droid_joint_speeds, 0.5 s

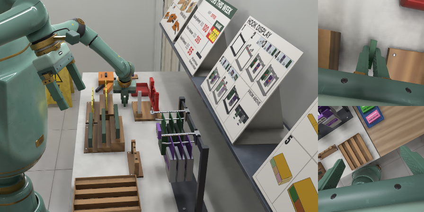R joints 154 59 -108 126 -105 109 -151, 383 -249 454, 42 1 -91, 1 -100 0, 110. L joints 94 89 -127 90 86 -68 137, 292 647 23, -8 33 -94, 97 24 0, 10. Torso joints 362. Base. Camera 731 -1087 856, -13 89 -43, 98 17 4

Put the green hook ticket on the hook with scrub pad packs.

[0.00, 0.00, 0.00, 0.00, 0.00, 0.00, 0.00, 0.00, 0.06, 0.10, 0.09, 0.09, 0.04, -0.18, 0.00, 0.94, 0.000, 0.000, 0.000, 0.000]
